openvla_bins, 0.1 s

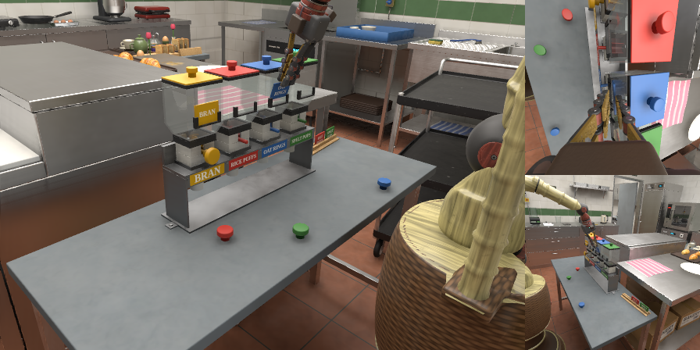R 62 -256 1059, -30 73 62, -67 -62 40, 12. Base. Camera 566, 3 -90 -43

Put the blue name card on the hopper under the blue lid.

128 127 128 128 128 128 23 128 128 128
